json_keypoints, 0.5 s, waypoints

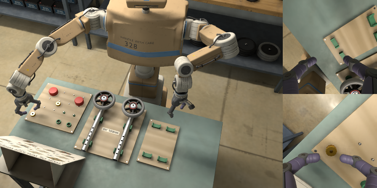R 442 -573 33, 0 0 -100, -60 80 1, 37, tips 0 -27 130, 0 27 131. L 399 218 171, 0 0 -100, 79 -62 0, 57, tips 0 37 146, 0 -36 147. Base. Camera 1173 145 1344, -59 -8 -81, -15 99 1
{"right": {"points": [442.2, -573.6, 153.3, 458.9, -595.8, 33.2, 424.7, -550.5, 33.5], "thumb": [0.0, -26.8, 130.1], "index": [0.0, 26.6, 130.9]}, "left": {"points": [399.1, 217.8, 291.2, 429.6, 194.2, 171.3, 369.3, 241.6, 171.1], "thumb": [0.0, 36.9, 145.6], "index": [0.0, -36.4, 146.5]}, "base": [0.0, 0.0, 0.000]}

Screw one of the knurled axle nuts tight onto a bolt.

{"right": {"points": [440.5, -569.7, 120.1, 457.4, -592.3, 0.0, 423.1, -546.8, 0.1], "thumb": [0.0, -26.7, 130.1], "index": [0.0, 26.7, 130.9]}, "left": {"points": [399.2, 217.8, 291.2, 429.8, 193.9, 171.3, 369.1, 241.6, 171.1], "thumb": [0.0, 37.2, 145.7], "index": [0.0, -37.2, 146.5]}}
